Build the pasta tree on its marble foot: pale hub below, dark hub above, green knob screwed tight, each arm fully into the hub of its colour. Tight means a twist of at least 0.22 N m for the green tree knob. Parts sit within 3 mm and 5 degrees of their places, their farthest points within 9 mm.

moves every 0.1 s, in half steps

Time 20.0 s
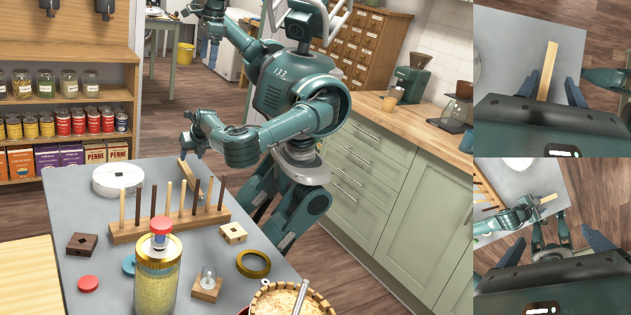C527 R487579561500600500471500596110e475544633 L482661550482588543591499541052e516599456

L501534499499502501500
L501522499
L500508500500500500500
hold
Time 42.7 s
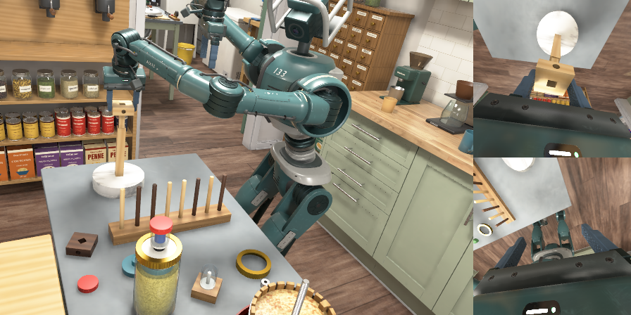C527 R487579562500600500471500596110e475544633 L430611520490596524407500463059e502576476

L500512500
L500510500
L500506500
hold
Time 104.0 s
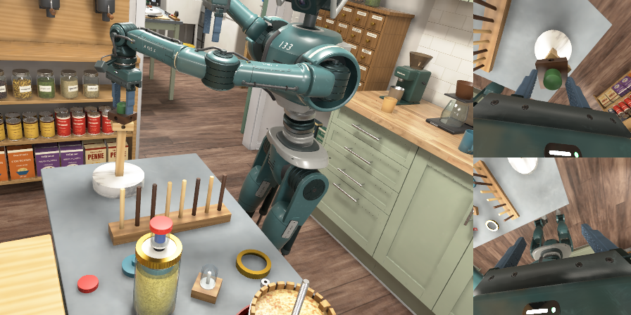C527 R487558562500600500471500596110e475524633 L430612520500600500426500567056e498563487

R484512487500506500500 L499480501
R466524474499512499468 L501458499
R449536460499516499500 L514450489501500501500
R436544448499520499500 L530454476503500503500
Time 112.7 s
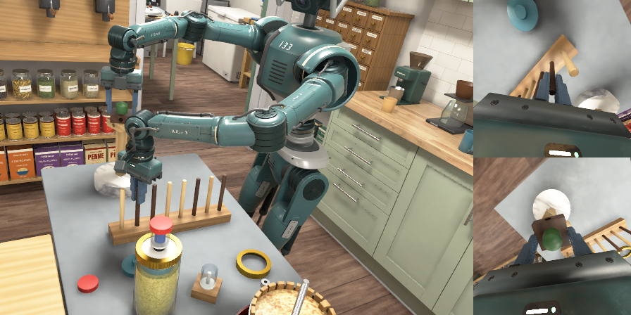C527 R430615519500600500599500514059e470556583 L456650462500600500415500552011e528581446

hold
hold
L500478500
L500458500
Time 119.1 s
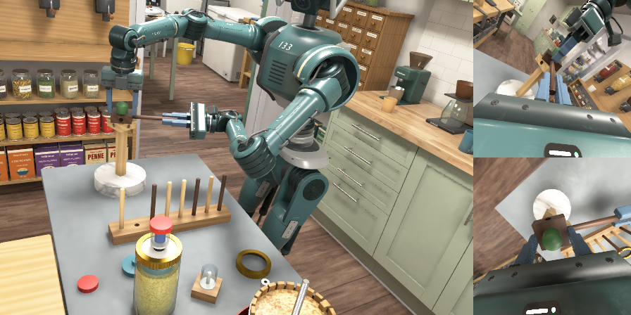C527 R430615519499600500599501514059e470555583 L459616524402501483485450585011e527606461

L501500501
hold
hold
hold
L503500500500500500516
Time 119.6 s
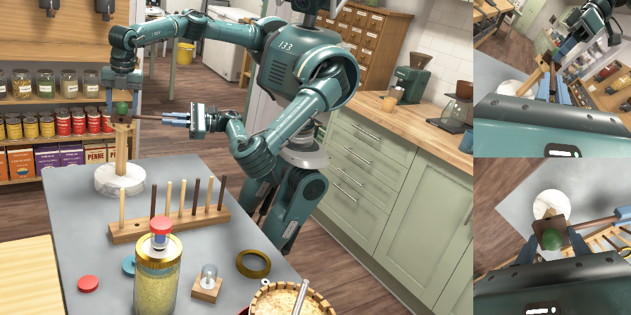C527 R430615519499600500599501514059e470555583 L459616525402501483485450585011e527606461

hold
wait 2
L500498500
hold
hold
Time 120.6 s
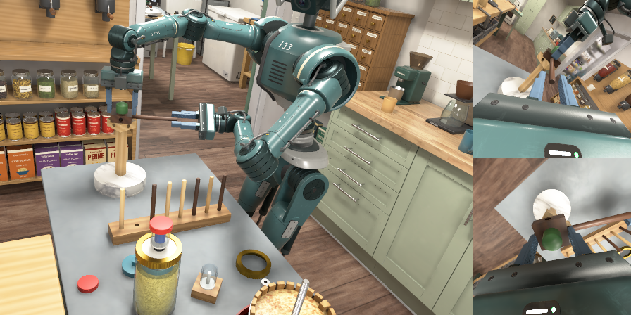C527 R430615519499600500599501514059e470555583 L466616526401501483485450585027e529609461

R501494501501508499500 L533474496494500492500e499490493
R503494500501518499500 L500452480489498483500
R501494501500526500500 L472442463490498476500
R501494501500532500500 L456440456493498470500
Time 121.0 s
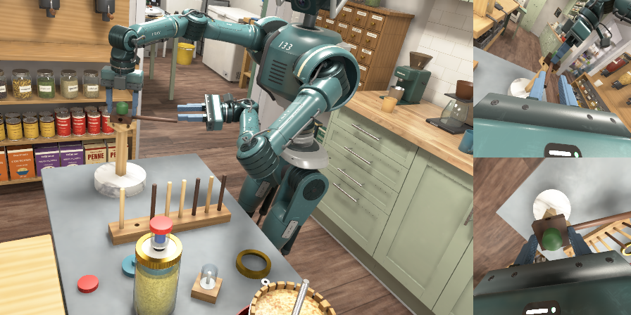C527 R430615519499600500600501504060e470555583 L469607522402512482478457588027e528603457

R500494500500536500500 L455452455496498467500
R500494500500536500500 L462470456499498465500
R501494501500536500500 L468488456500498463500
R501492501500536500500 L473502456501498462500
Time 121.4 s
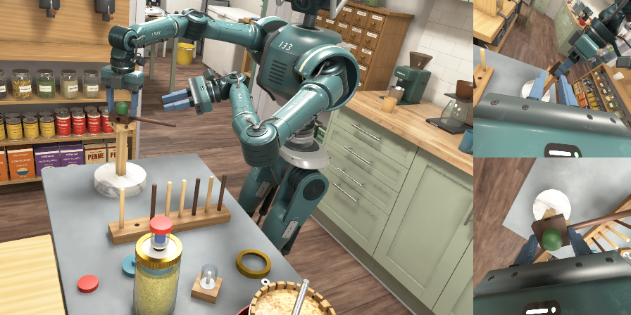C527 R430615519500600500598500480060e470555583 L460600512409537480467466588027e527592451

R500492500500536500500 L479514456503498463500
R500492500500536500500 L483524455503498463500
R500492500500534500500 L486532452504498465500
R500492500500534500500 L486534449506498463500
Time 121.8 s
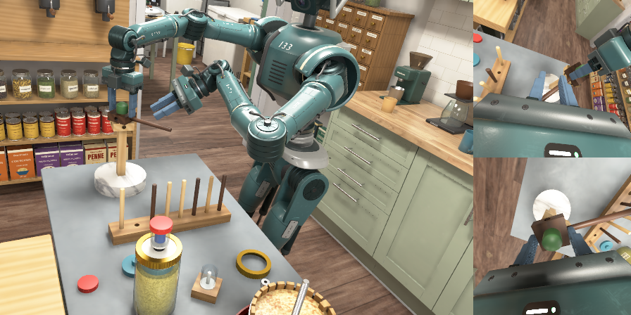C527 R430615519500600500591500458060e470554583 L455605502423561480457475587027e530586446

R501492501500534500500 L486536443506500463500
R501492501500532500500 L486536441507500465500
R500492500500528500500 L486538438506500466500
R501492499500524500500 L486536435506500466500
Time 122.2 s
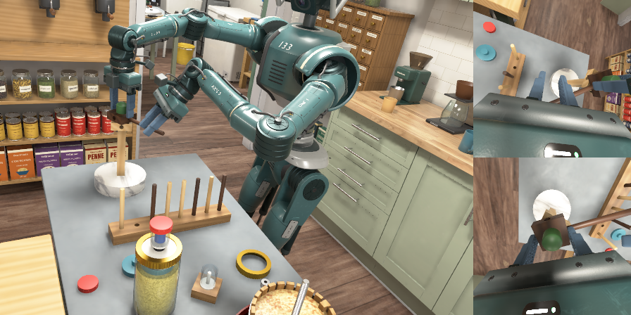C527 R430615519500600500580500441060e470554583 L452612490441579483452482586027e533583443

L486536429507500465500
L486534426509500463500
R501492501500504500500 L489532426507502465500
L489532426509504466500
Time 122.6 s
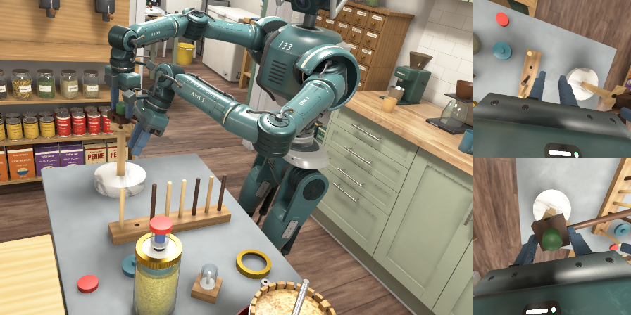C527 R430615519500600500576500435060e470554583 L448621472468594489449492586027e532581443

L492530429509504466500
L497530438509504466500
L502532453509506469500
L504534470509506475500
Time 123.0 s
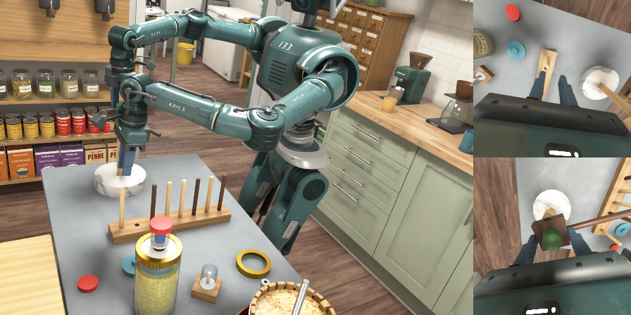C527 R430615519500600500575500434060e470554583 L447628459493600497451499587027e525580448

L504536484504502484500
L503536497500500494500
L501522501
hold
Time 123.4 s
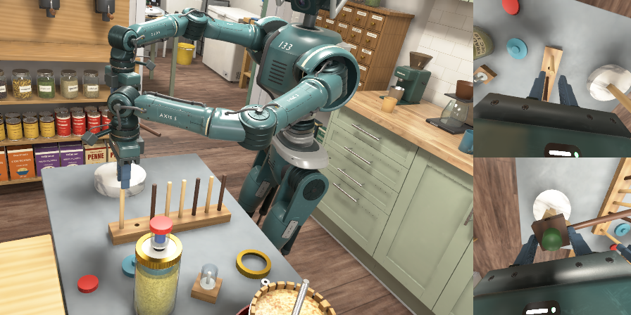C527 R430615519500600500575500434060e470554583 L447635457500600500452500588027e522582451

hold
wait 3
L503498500
hold
hold
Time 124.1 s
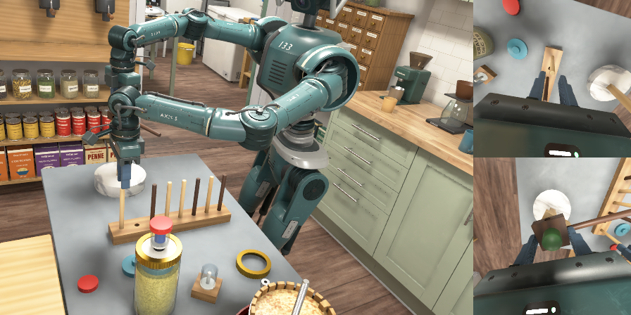C527 R430615519500600500575500434060e470554583 L447635457500600499452501588027e522582450

hold
R501492499500498500500 L500518500
R501494499500496500500 L497536500501500501500
R503494500500494500500 L497546500
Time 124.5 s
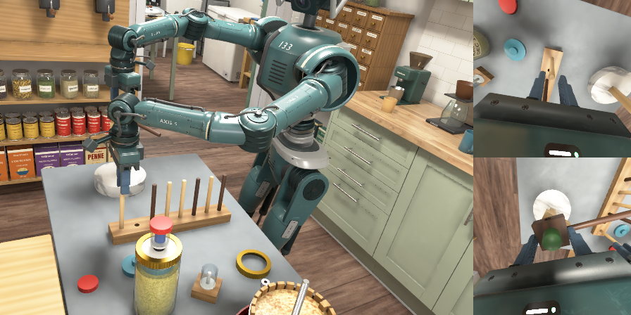C527 R430615519500600500577500436060e470554583 L447640457500600500452500588027e522584451

R501494501500492500500 L500546500
L501544501
L500536500
L501522501
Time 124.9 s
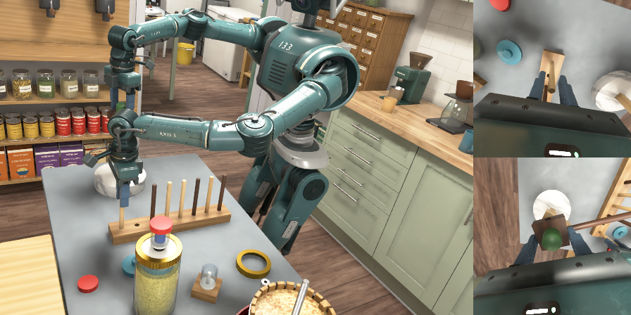C527 R430615519500600500578500438059e470554583 L447650457500600500452500588027e522588453

hold
hold
L501498499500500500473
R501496499
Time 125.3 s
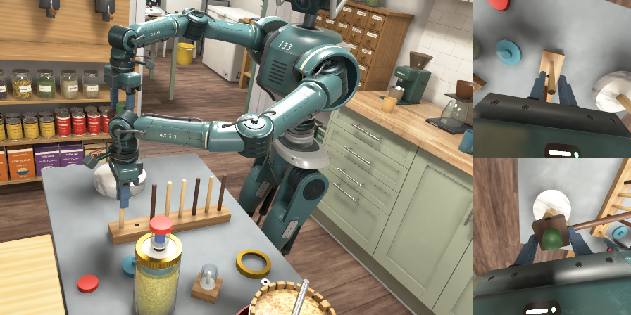C527 R430615519500600500578500438059e470554583 L447650457500600500452500588021e522588453

L500498500
hold
hold
hold
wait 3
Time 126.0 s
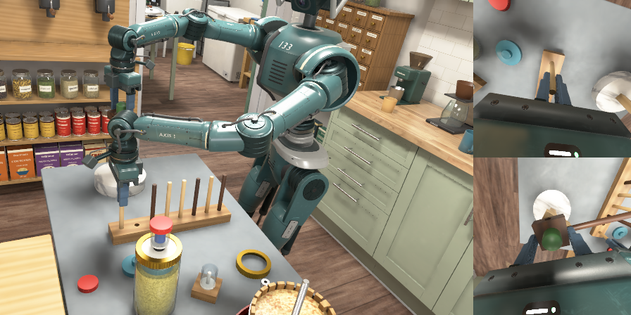C527 R430615519500600500579500438059e470554582 L447650457500600500452500588011e522588453

L500480500
L500458500
L500448500499502504500e506474483
L501450501496502510500
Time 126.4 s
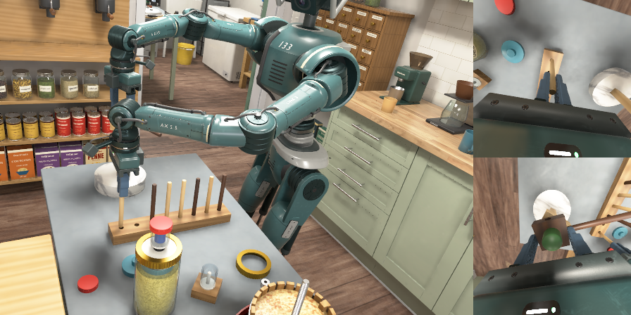C527 R430615519500600500579500438059e470554582 L447641457497600499453500588011e523585451

L508452506493504521500
L516458513490506530500
L525464526489506531500
L534468537487506533500
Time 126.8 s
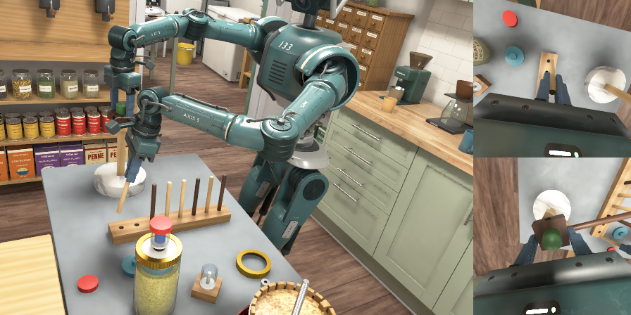C527 R430615519500600500579500438059e470554582 L450633460478597492456497590011e534583442

L535476547487508533500
L537482554489510531500
L535490561490510533500
L531494562490508533500
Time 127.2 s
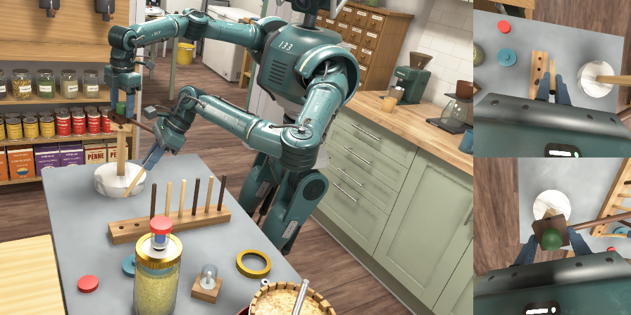C527 R430615519500600500579500438059e470554582 L459629473451586485464496593011e546584437

L525498562490508533500
L518500561489510534500
L514502559489510534500
L511502559489508534500
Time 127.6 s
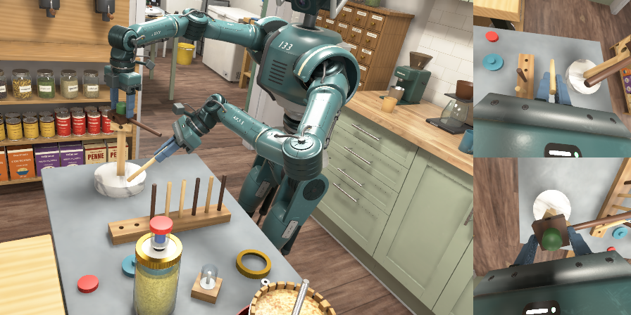C527 R430615519500600500579500438059e470554582 L463629486430569482471495596011e549590437

L507500558489508534500
L506498557490508535500
L506496557490508535500
L508492559490508535500
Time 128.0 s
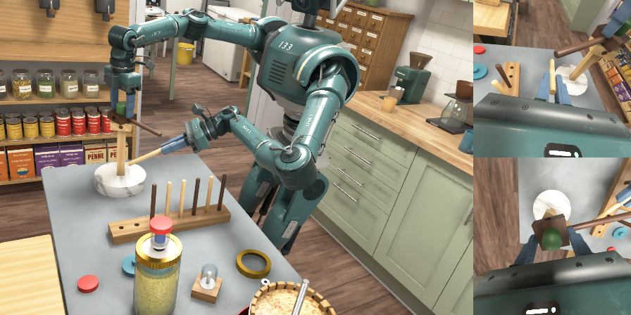C527 R430615519500600500579500438059e470554582 L464629497415550482477496597011e548599442

L514488565490508535500
L518486569490506535500
L525482576490506535500
L528478579490506535500e480548551
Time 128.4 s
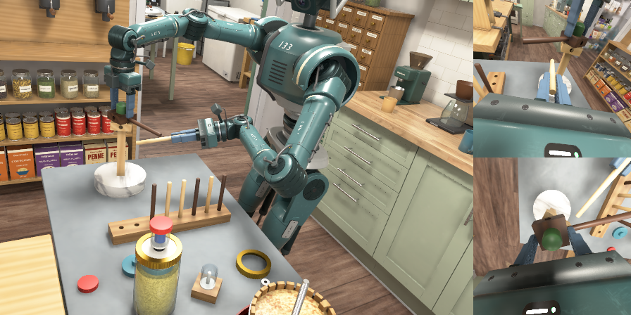C527 R430615519500600500579500438059e470554582 L469626515403521484484498599011e546611451

L521478569491504534500e479540549
L511482557493502533500e482532544
L496488533496502524500
L480494508497502511500
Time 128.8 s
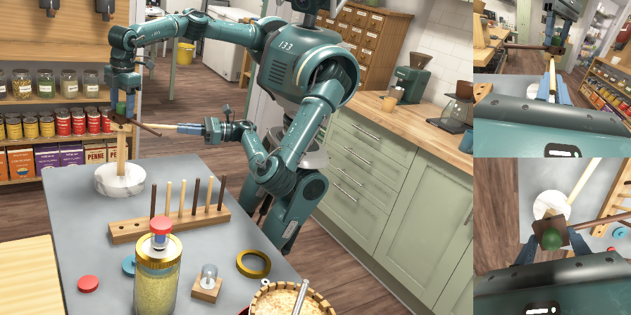C527 R430615519500600500579500438059e470554582 L470622525401500486486500599011e542617460

L482498499
hold
hold
hold
L492500500500496500500
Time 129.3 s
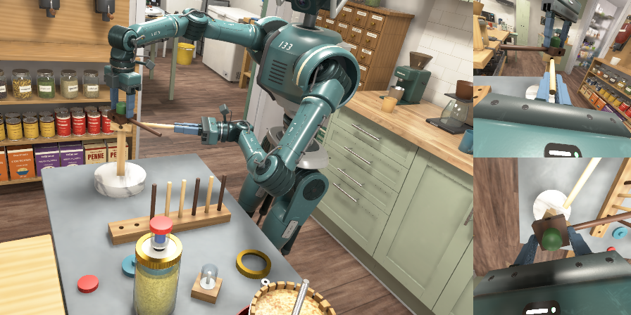C527 R430615519500600500579500438059e470554582 L468622525401500486486500599011e541617460

L483500500500494500500
L482500499
L483500497
L484500499
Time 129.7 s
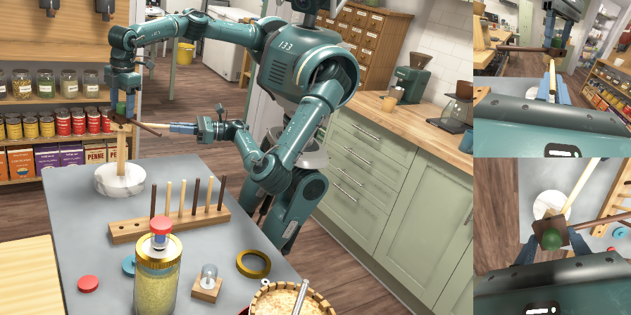C527 R430615519500600500579500438059e470554582 L464622525401500483483500599011e539617462

L487500499
L489500497
L490498499
R501496501 L493498499
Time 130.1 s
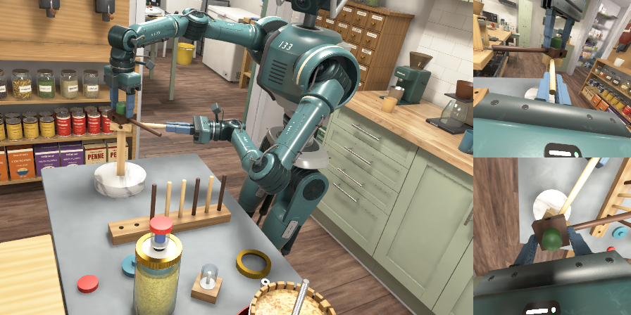C527 R430615519500600500579500438059e470554582 L462623525401500484484500599011e538617462

hold
hold
L487500496
L479500496
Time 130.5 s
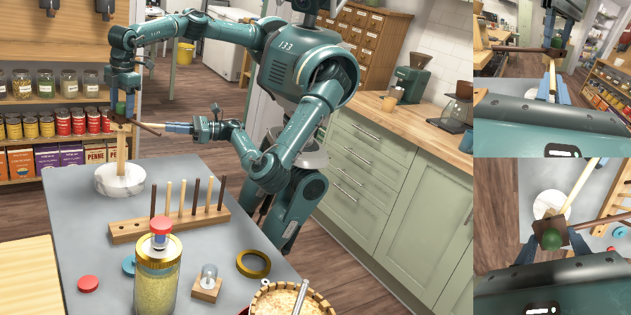C527 R430615519500600500579500438059e470554583 L462623525401500484484500599011e538617462

L475498494
L475498494
L480500494
hold
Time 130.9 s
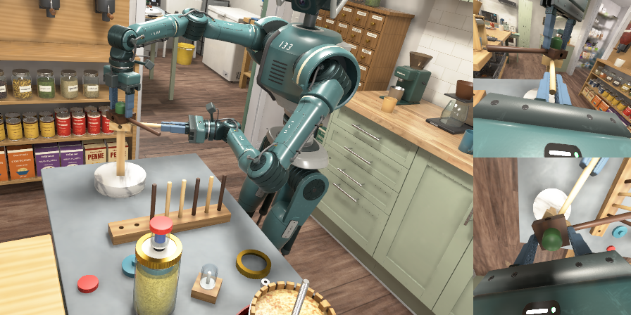C527 R429615519499600499579500438059e470554583 L458623524401500484484500599011e537616462

hold
L501498499
L511498500
L511498500
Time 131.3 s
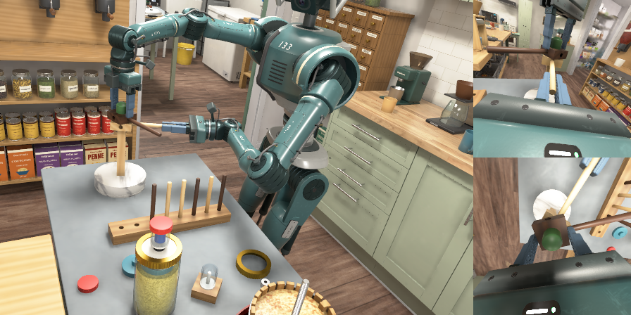C527 R430615519500600500579500438059e470554583 L459622524401500484484500599011e537616462

hold
hold
L500500500500500500500
hold
R500496500
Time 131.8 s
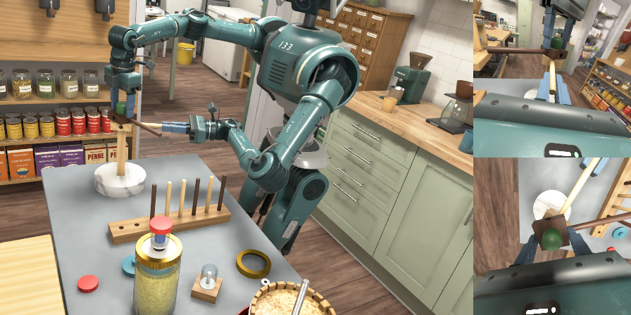C527 R430615519500600500579500438059e470554583 L459622524401500484484500599011e537616462

L503500500
L503500500500500500516
hold
hold
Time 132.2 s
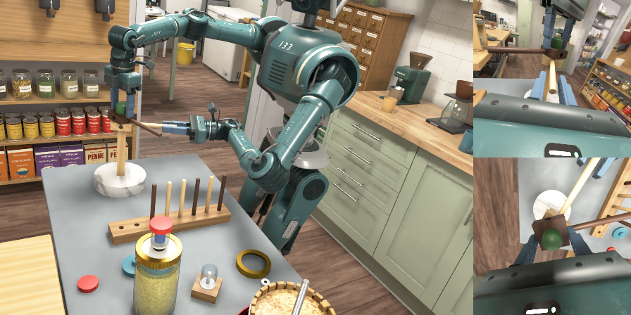C527 R430615519500600500579500438059e470554583 L459623524401500484484500599025e538616462

hold
hold
hold
L523498503501498501500
L547498507
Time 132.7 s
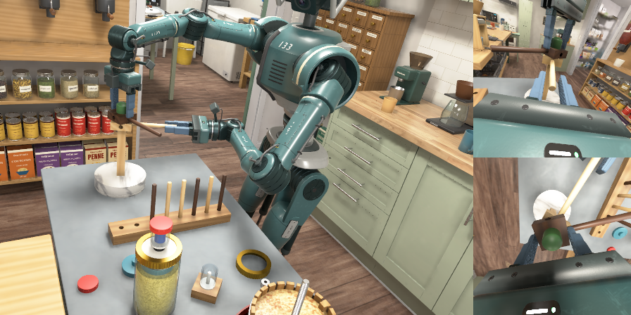C527 R430615519500600500579500438059e470554583 L463622525401500483483499599027e538617462

L561500510
R500496500500502500500 L558502510499500499500
R500496500500508500500 L541516507501502487500
R500496500500518500500 L518532501506504477500
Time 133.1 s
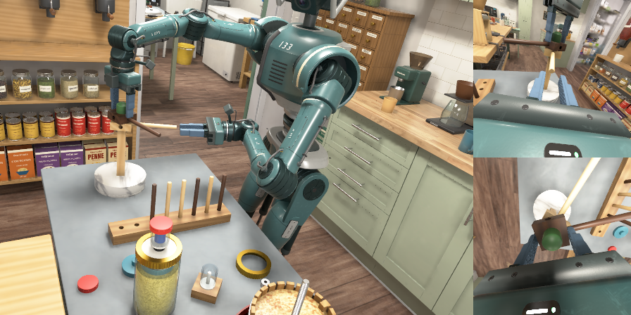C527 R430615519500600500577500436059e470554582 L473625526401507484484499599027e544620462

R500496500500526500500 L497544489507504470500
R500496500500532500500 L486550477507502467500e500480477
R500496500500536500500 L486542463506498466500
R500494500501536501500 L492526452507496465500
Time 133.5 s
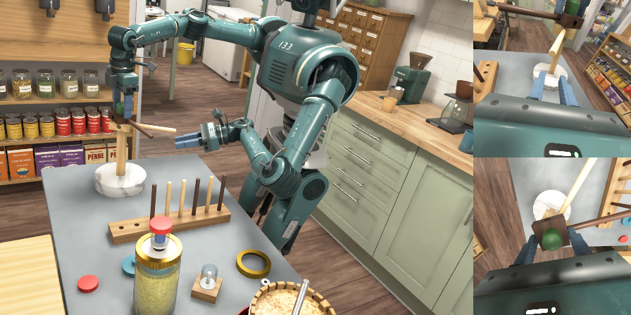C527 R430615519500600500564500423060e470554582 L471634521405529486485498599027e545616457

R501494501501536501500 L502508445507496465500
R501494501500536500500 L507496439507494465500
R500494500500534500500 L511490438509492466500
R500492500500534500500 L511486435509490466500
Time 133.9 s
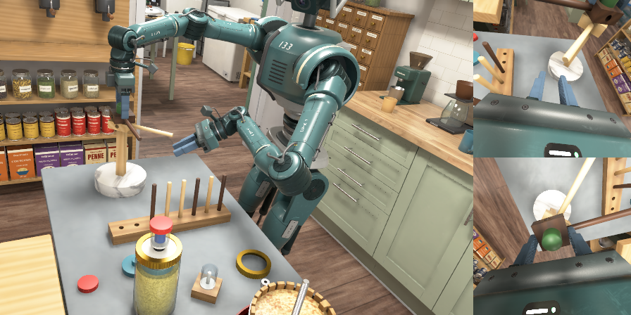C527 R430615519500600500542500409060e470554582 L472634506419556484479497598027e547607448

R500492500500534500500 L511488435507490467500
R500492500500534500500 L507492436507490467500
R501492501501534501500 L499498439509488466500
R501492501501534501500 L493502442510488467500
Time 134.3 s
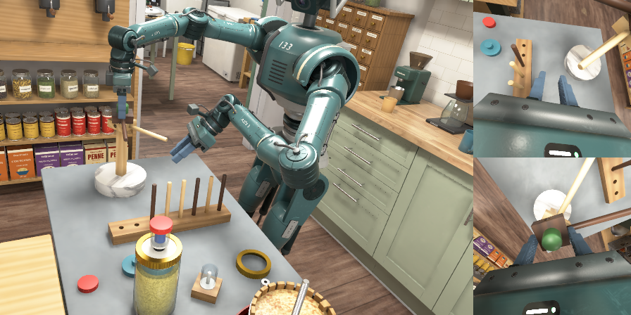C527 R430615519500600500519500402060e471554582 L472632492437576482470497595027e550597441

R500492500500530500500 L486506443510488467500
R500492500500522500500 L480510446511488466500
R501492499500514500500 L477508446513490467500
L479506450511490469500
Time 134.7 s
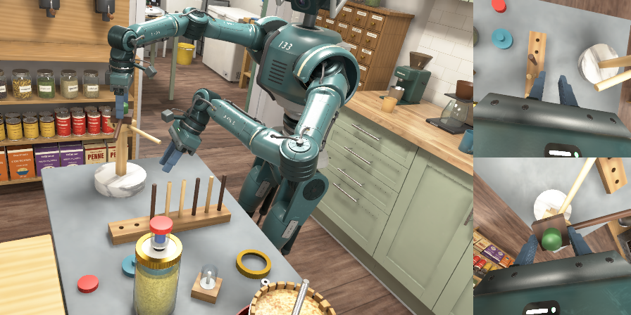C527 R430615519500600500507500400060e471554582 L468634480459590486461497592027e548591439

L480498452511490469500
R501492501 L485492456513490467500
L492484458513492467500
L500480463514492469500
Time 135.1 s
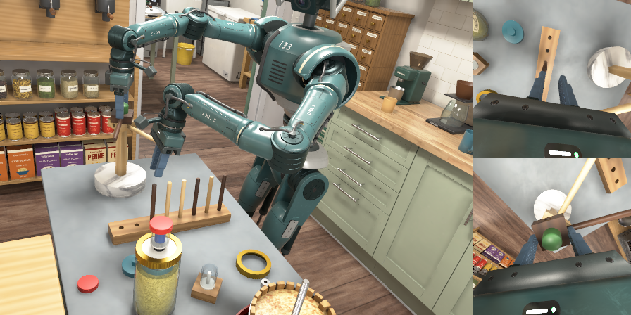C527 R430615519500600500507500400060e471553582 L465632470484598493454499589027e541588440

L506488475513494470500
L510502487511496475500
L508518494507498484500
L504528499
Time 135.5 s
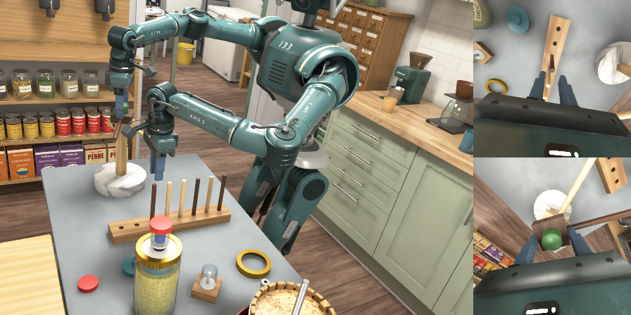C527 R430615519500600500507500400060e471553582 L466633467500600501452499588027e537587442

L503522500
L500508500
L500500500
hold
L500502500
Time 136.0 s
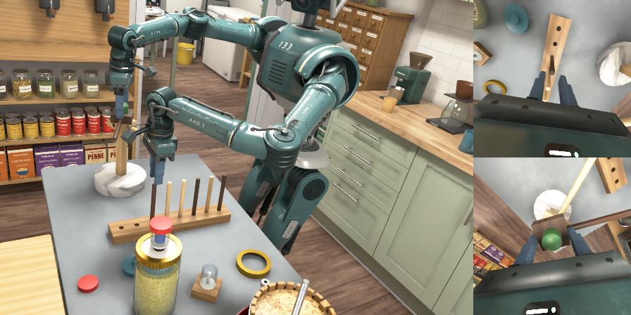C527 R430615519500600500507500400060e471553582 L466636467500600500452500588027e537588442

R501494501499498501500 L499516499
R501494501499496501500 L499534499
R500494500500494500500 L497544500
R500496500500492500500 L499546501
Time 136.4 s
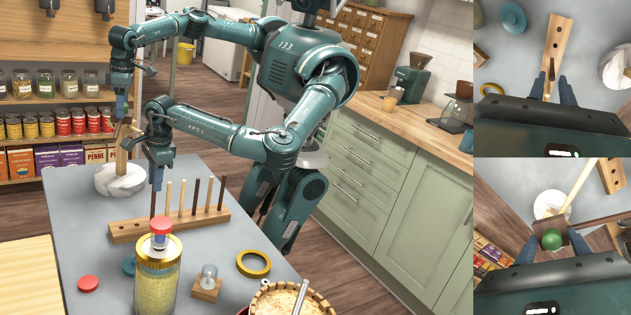C527 R430615519500600500510500400060e470553583 L465642467500600500452500588027e537591443

L500544500
R503496500500498500500 L501536501
L500520500
L501506499
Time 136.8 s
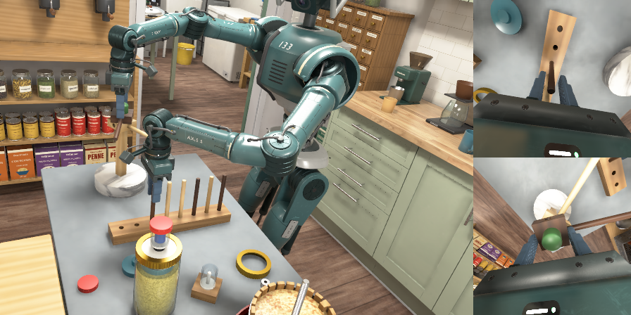C527 R430615519500600500511500401059e470553583 L465650467500600500452500588027e537593445

hold
L501500501500500500473
L500500500
hold
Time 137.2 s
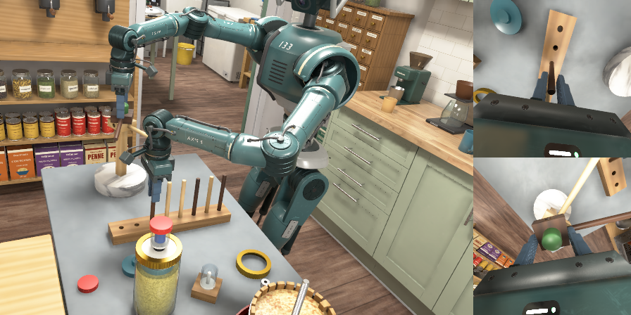C527 R430615519500600500512500401059e470553583 L465650467500600500452500588014e537594445

hold
hold
hold
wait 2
L501478501
